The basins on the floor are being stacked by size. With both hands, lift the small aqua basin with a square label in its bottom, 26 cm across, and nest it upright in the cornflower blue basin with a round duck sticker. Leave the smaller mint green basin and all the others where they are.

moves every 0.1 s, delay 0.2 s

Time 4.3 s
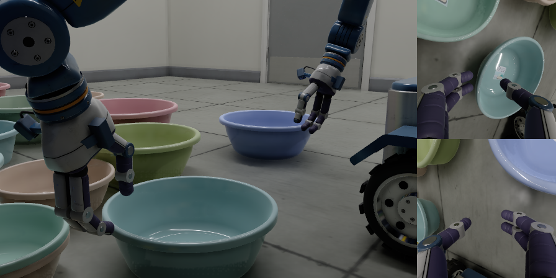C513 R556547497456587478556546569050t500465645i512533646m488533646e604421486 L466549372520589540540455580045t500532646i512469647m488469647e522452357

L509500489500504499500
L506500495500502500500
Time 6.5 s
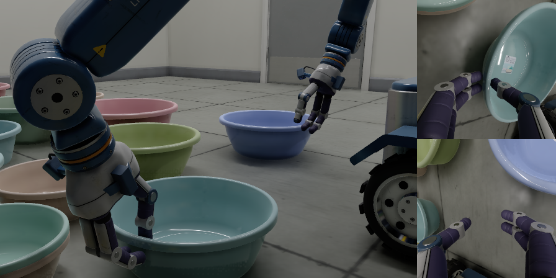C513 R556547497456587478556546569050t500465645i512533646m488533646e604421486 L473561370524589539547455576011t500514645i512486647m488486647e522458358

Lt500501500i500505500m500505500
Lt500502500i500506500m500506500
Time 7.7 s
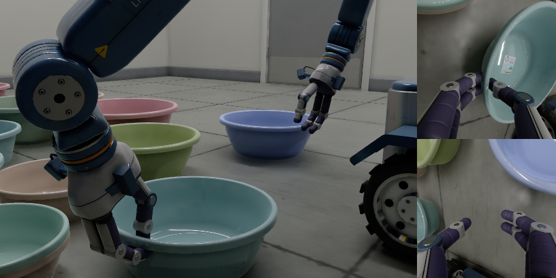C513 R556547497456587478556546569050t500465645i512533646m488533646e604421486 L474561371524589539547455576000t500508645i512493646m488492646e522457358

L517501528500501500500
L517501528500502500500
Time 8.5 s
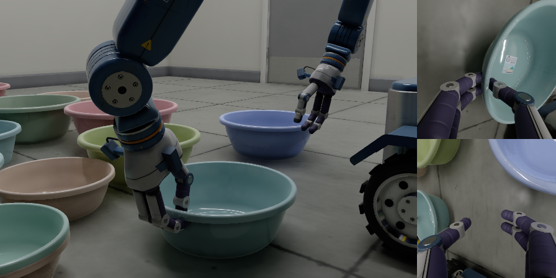C513 R556547497456587478556546569050t500465645i512533646m488533646e604421486 L485562393525589538550455574000t500508645i512493646m488493646e522446362

L517501529500501499500
L518501530500502500500
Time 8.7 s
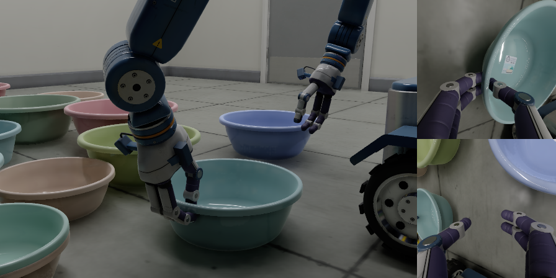C513 R556547497456587478556546569050t500465645i512533646m488533646e604421486 L489561400525589537551455574000t500508645i512493646m488493646e522444365

L518501529
L517501528500501500500
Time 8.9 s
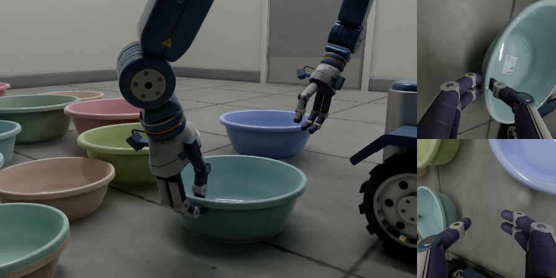C513 R556547497456587478556546569050t500465645i512533646m488533646e604421486 L492562406526589537551455573000t500508645i512493646m488493646e521442368

L517501529500502500500
L517501529
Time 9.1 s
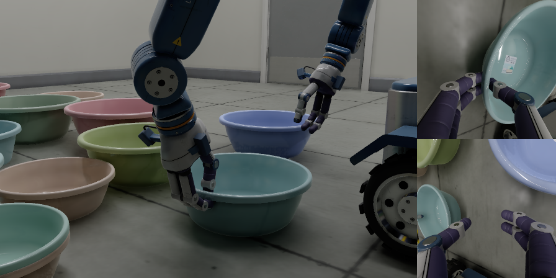C513 R556547497456587478556546569050t500465645i512533646m488533646e604421486 L495562412526589537552455573000t500508645i512493646m488493646e521441372

L518501529501501500500
L517501529501501500500
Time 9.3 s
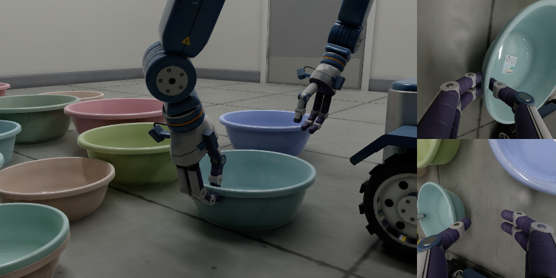C513 R556547497456587478556546569050t500465645i512533646m488533646e604421486 L499562419527589536553455572000t500508645i512493646m488493646e521439377

L517501529500502500500
L517501529
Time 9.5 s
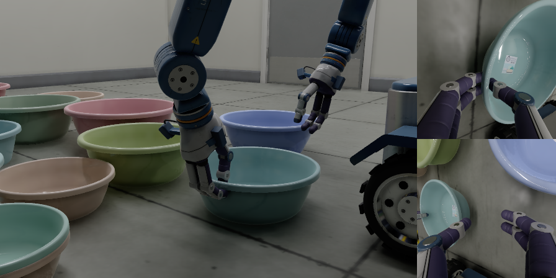C513 R556547497456587478556546569050t500465645i512533646m488533646e604421486 L502562425527589536554455571000t500508645i512493646m488493646e522438382

L517501530501501499500
L517501529501502499500
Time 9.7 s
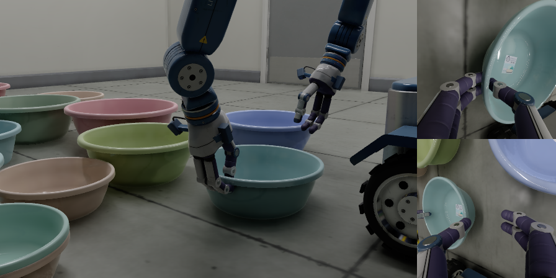C513 R556547497456587478556546569050t500465645i512533646m488533646e604421486 L505561431527589535555455571000t500508645i512493646m488493646e523437388

L517501528
L516501527500501500500
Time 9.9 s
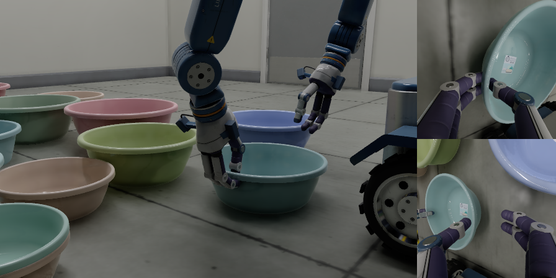C513 R556547497456587478556546569050t500465645i512533646m488533646e604421486 L508561437528589536555455570000t500508645i512493646m488493646e524436394

L512501520
L508501513
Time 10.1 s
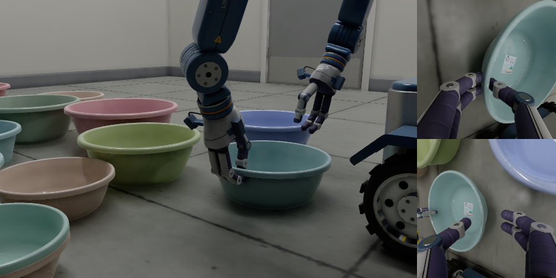C513 R556547497456587478556546569050t500465645i512533646m488533646e604421486 L512561443529589535556455569000t500508645i512493646m488493646e526436400

L505501507
hold
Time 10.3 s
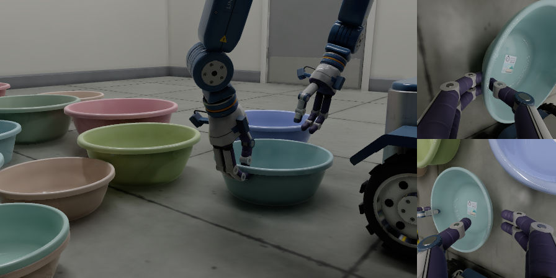C513 R556547497456587478556546569050t500465645i512533646m488533646e604421486 L514561447529589535556455569000t500508645i512493646m488493646e527436404

hold
hold
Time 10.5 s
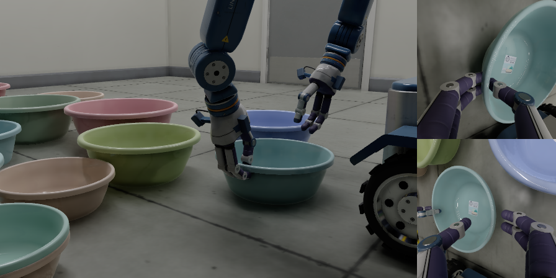C513 R556547497456587478556546569050t500465645i512533646m488533646e604421486 L514561448529589535556455569000t500508645i512493646m488493646e528436406

R501505499 L501502499502499501500t500494498i500504499m500504499
R501510500 L501503498503498503500t500499500i500501500m500501500
R501515500 L501503498504498504500t500502500i500498500m500498500
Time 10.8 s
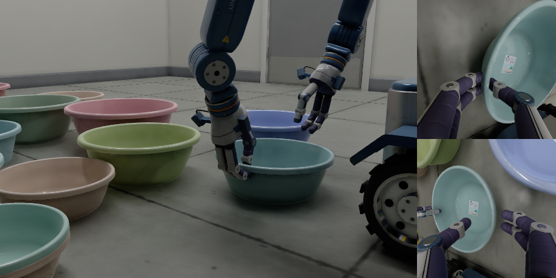C513 R556547497456587478556546569050t500465645i512533646m488533646e604421486 L514561448529589535556455569000t500508645i512493646m488493646e528436406

R500517500 L501503498504497503500t500504500i500496500m500495500
R500519500 L500503497504497503500t500510499i500488500m500488500
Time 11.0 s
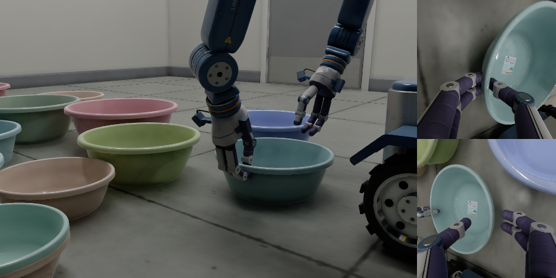C513 R556549498456587478556546569050t500465645i512533646m488533646e604422487 L514562448527589537556454569000t500509646i512493646m488493646e527435405

R501519500 L500501497504497503500t500524499i500477500m500478500
R501520500500499500500 L500501498503497503500m500479500
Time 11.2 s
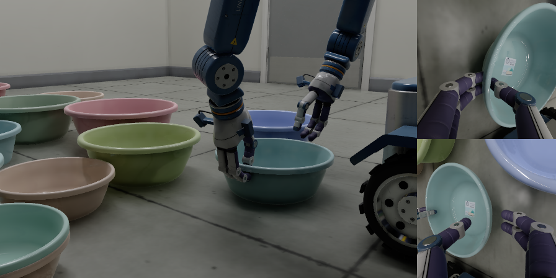C513 R555553498456587477556546569050t500465645i512533646m488533646e603426489 L514562448524588540556454569002t500511646i512492646m488491646e527435404

R500519500 L500501498503497504500t500515500i500484500
R501516500 L501501498504497504500m500492500
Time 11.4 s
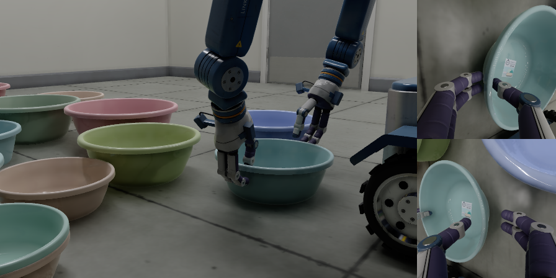C513 R555557498456587477556546569050t500465645i512533646m488533646e602429491 L514563447521588543556453569020t500519645i512483646m488483646e527435402

R501512500 L501500498504497503500
L501501498503498503500
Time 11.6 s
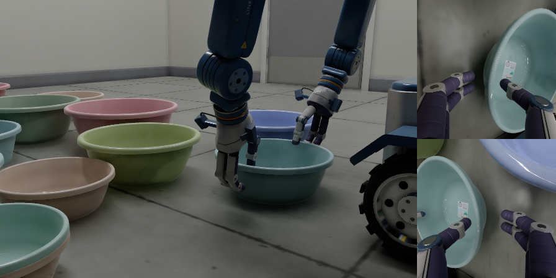C513 R555562498456587477555546569050t500465645i512533646m488533646e602433493 L514563447518587545555453569045t500533645i512471646m488470646e526435401

R501501499 L500501498503497503500
L500501498504497503500
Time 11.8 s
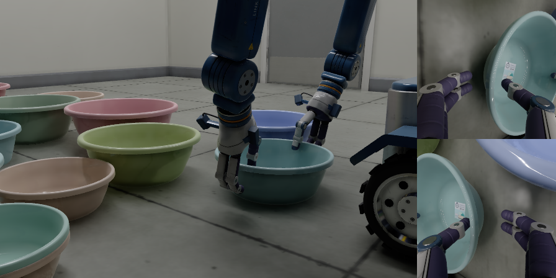C513 R555564499456587477555547569050t500465645i512533646m488533646e602436494 L514563447515586548555452569049t500534645i512468646m488468646e526435400

L501501498504497504500
L501501498504497504500
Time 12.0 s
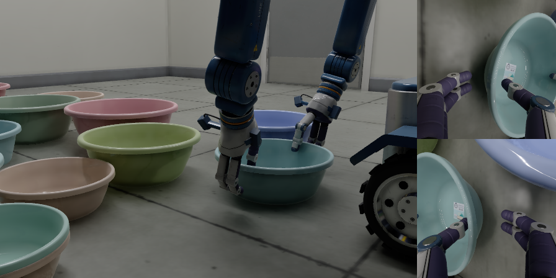C513 R555565499456587477556546569050t500465645i512533646m488533646e602436494 L513564446512586550555452569050t500534645i512467646m488467647e525436399

L501501497504497503500
L501501497503498503500
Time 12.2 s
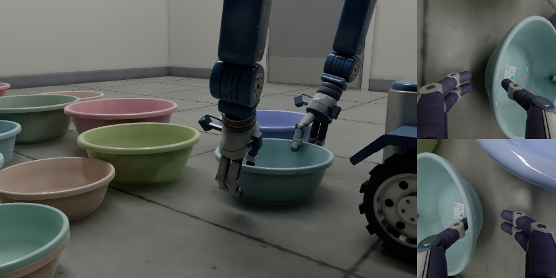C513 R555565499456587477556546569050t500465645i512533646m488533646e602436494 L513564446509584553554451568050t500534645i512467646m488467647e525436398

L501501498503497504500
L501501499504497504500
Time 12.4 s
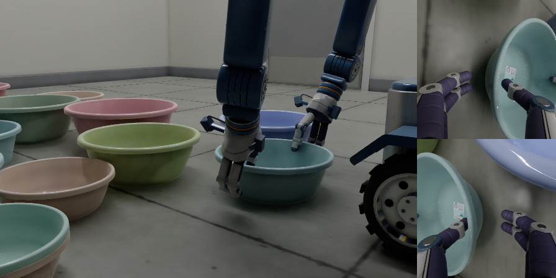C513 R555565499456587477556546569050t500465645i512533646m488533646e602436494 L513565446506583556554451568050t500534645i512467646m488467647e524437397

L500501498504497503500
R503499501 L498500496
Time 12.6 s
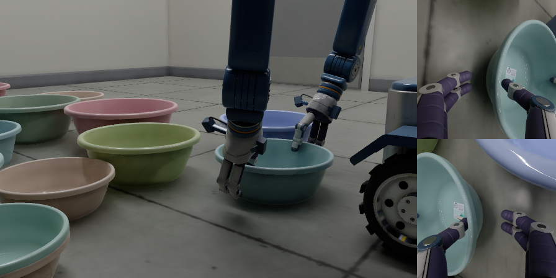C513 R555565499456587477556546569050t500465645i512533646m488533646e602436494 L513565445502582557554451568050t500534645i512467646m488467647e524438396

R505499504 L497499494
R505499505 L497499494
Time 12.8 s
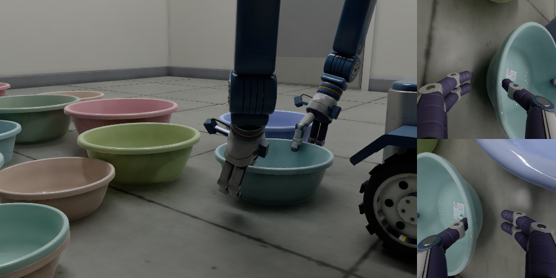C513 R555565499456587477556546569050t500465645i512533646m488533646e602436494 L513565445499580560554450568050t500534645i512467646m488467647e524439395

R505499504t500501500 L498499495
R504499502 L498499496
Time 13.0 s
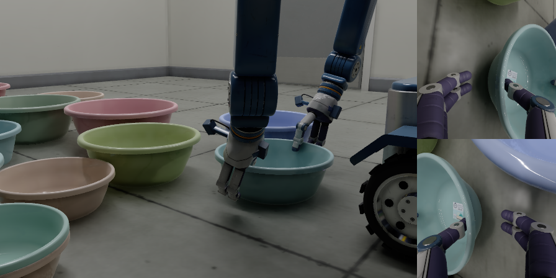C513 R556565500456587477555546569050t500465645i512533646m488533646e602436495 L512565444499580560553450568050t500534645i512467646m488467647e523439394

R504499501 L498499497t500497500
Rt500505500
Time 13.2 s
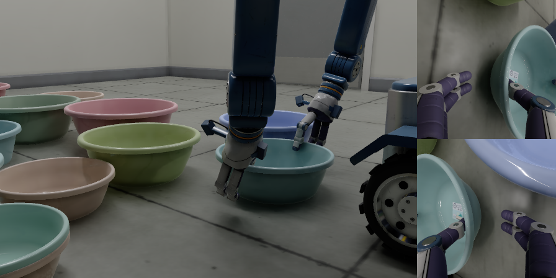C513 R557565501456587477555546569052t500463646i512533646m488533646e603436497 L512565443499580560554450568052t500536646i512467646m488467647e523439393

R502499500t500507500 Lt500494499
Rt500508499 Lt500492499
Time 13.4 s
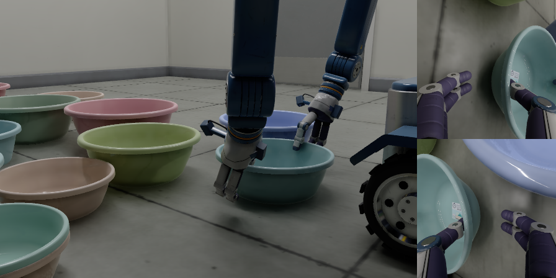C513 R557565501456587477555546569054t500461646i512533646m488533646e603436497 L511566443499580560554450568054t500539646i512467646m488467647e523439392

Rt500509499
R502498500t500510499 L500498498t500491498
R502494501 L501493499t500490498
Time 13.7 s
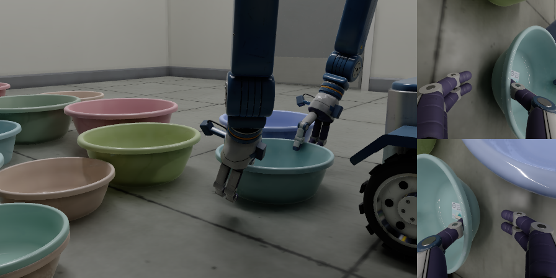C513 R557565501456587477556546569054t500461646i512533646m488533646e603436497 L511566443499580560554450568054t500539646i512467646m488467647e523439392

R502487502t500511498 L501486500t500489498
R502474504500500501500t500511498 L500474502
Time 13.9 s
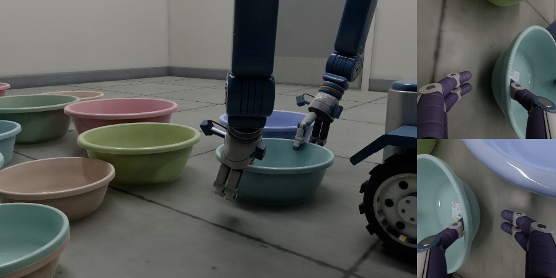C513 R557565501456587477556546569054t500462646i512533646m488533646e603436497 L511565443499580560554450568054t500538646i512467646m488467647e523439392

R503464506t500512498 L500464504t500489498
R503456507t500512497 L500456505t500488498
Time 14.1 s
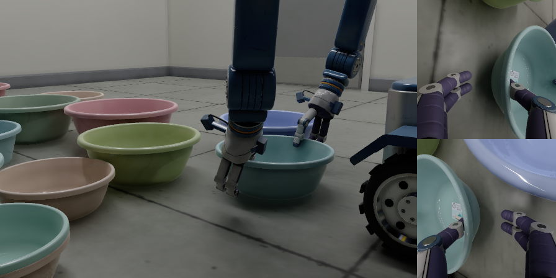C513 R557562501456587477556546569053t500462646i512533646m488533646e603434496 L511562443499580560554450568053t500538646i512467646m488467647e523437391

R503454508t500513497 L501453506
R504454512t500514497 L501453510t500487498
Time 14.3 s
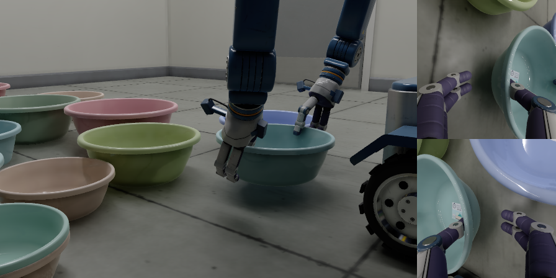C513 R557553503456587477555546569053t500462646i512533646m488533646e605428495 L511554445499580560554450568053t500538646i512467646m488467647e524431388

R505456518 L501456517501501500500t500486498
R508468530500501500500t500514497 L501468530
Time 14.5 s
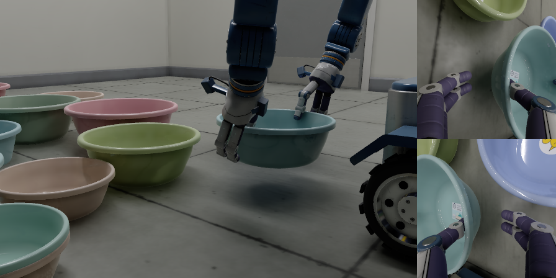C513 R557544504456587477555546569052t500463646i512533646m488533646e607420493 L512544447499580560554450568053t500537646i512467646m488467647e527423384

R510480542500503500500 L502480543500502500500t500486497
R511492550t500515497 L502492551500503500500t500486497
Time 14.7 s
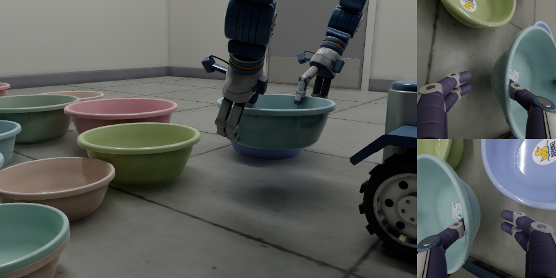C513 R558536509456587478555546569052t500463646i512533646m488533646e611414493 L512536451499580560555450567052t500536646i512467646m488467647e530417384

R511496553500503500500 L503496554501503500500t500485497
R512499552500504500500t500516496 L503498553502503500500
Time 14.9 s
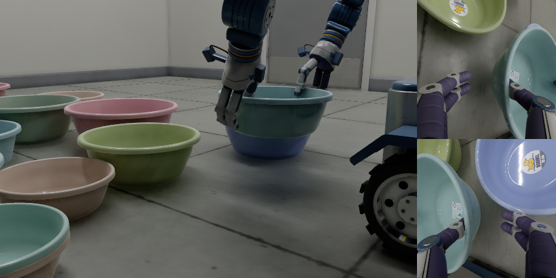C513 R559533518455587478557546568052t500463646i512533646m488533646e617411500 L512533462500581559556451567052t500536646i512467646m488467647e534412395

R512498553500504500500 L503498554502503500500t500484497
R512499553500504500500t500516496 L503498555501503499500
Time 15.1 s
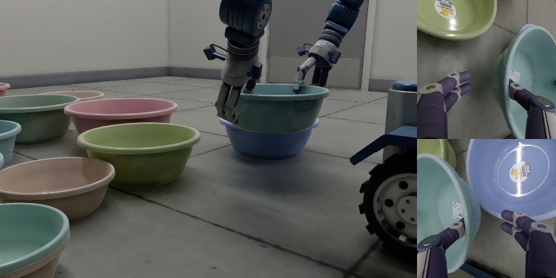C513 R561533528455587479558546567052t500464646i512533646m488533646e622413509 L513533473501581559557451566052t500536646i512467646m488467647e540413409

R512498554501504500500t500516496 L503498555501503499500
R512498553501503501500 L503498553502503500500t500484496
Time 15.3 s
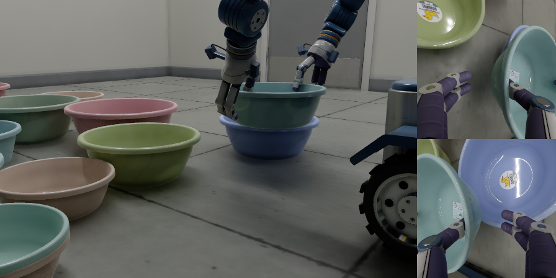C513 R563533539455587480560547565051t500464646i512533646m488533646e627415516 L514533485503581559559451564051t500536646i512467646m488467647e545415420

R512499554501503501500t500516496 L502498554502502500500
R511501552500504500500 L502499551501502500500
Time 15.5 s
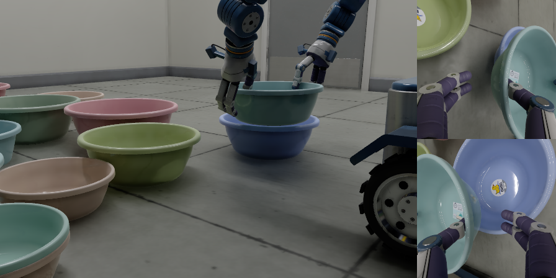C513 R565533550454587481561546564051t500465645i512533646m488533646e631419521 L515533497504581559560451563051t500535646i512467646m488467647e549419428

R511503549t500517496 L502503548501502500500
R510511541501502500500 L502511539
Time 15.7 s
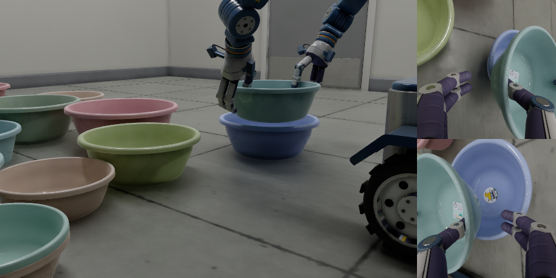C513 R567533560453587482562547563051t500465645i512533646m488533646e634423526 L515534509506580559561451562050t500535646i512467646m488467647e552424434

R509517533 L501517528
R507516522 L500515517502500500500
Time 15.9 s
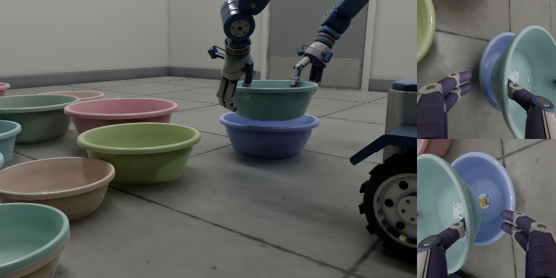C513 R568534570454587482563547562050t500465645i512533646m488533646e635429529 L516535520507581559563451560050t500534646i512467646m488467647e554431438

R505511513 L499510507
R504504507 L499504501t500485496
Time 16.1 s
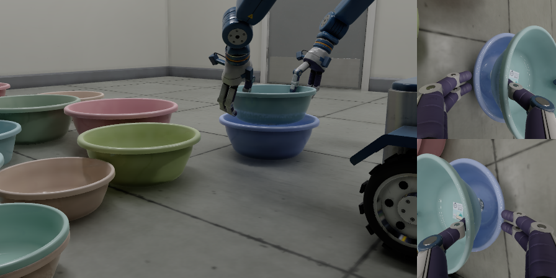C513 R569539576454587483564546562050t500466645i512533646m488533646e635437531 L517540525507581559563451560050t500534646i512467646m488467647e554439441

hold
R504497503500501501500
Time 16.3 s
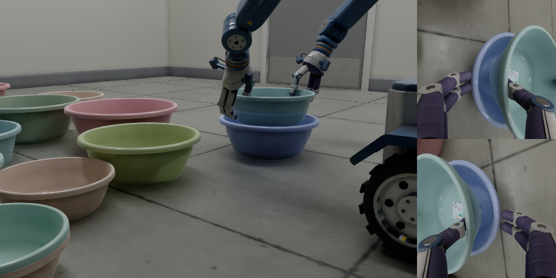C513 R569541577454587483564546562050t500466645i512533646m488533646e634441532 L517542527507580559563451560050t500534646i512467646m488467647e554443442

hold
hold
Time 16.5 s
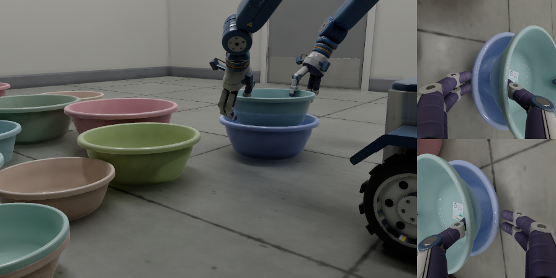C513 R569541578454587483564546562050t500466645i512533646m488533646e634442532 L517542527507580559563450560050t500534646i512467646m488467647e554444442

hold
R504501502 L498501496
R504506502t500517496 L498506496
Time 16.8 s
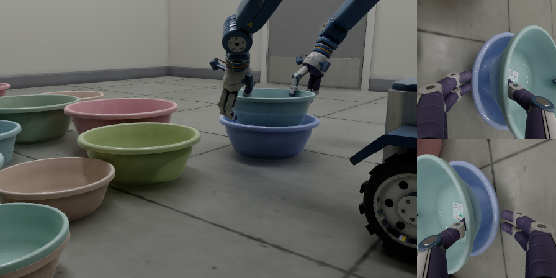C513 R569542578453587483564546561050t500466645i512533646m488533646e634442532 L517542527507580559563450560050t500534646i512467646m488467647e554444442

R504515501 L497514495
R503521501 L497520495
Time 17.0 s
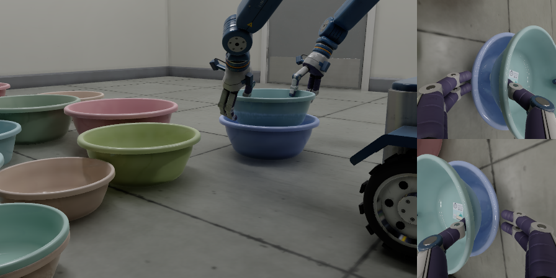C513 R569542578453587483564546561050t500466645i512533646m488533646e634442532 L517542527507580559563450560050t500534646i512467646m488467647e554444442

R503525501 L497524494
R503525501 L497525494
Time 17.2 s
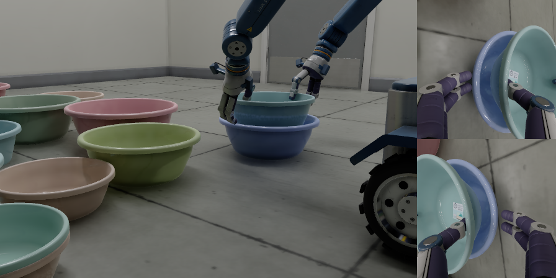C513 R569545578453587483564546561049t500466645i512533646m488533646e634445532 L517546527507580559563450560050t500534646i512467646m488467647e553447442

R504522501 L497522494
R505518501 L497518495
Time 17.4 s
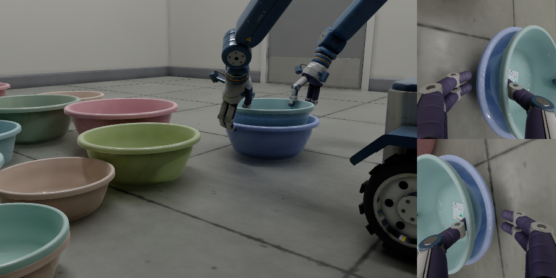C513 R569549578453587483564546561049t500466645i512533646m488533646e633450532 L517550527507580559563450560050t500534646i512467646m488467647e553452442

R505513501t500516496 L497512495
R505508501 L498507494
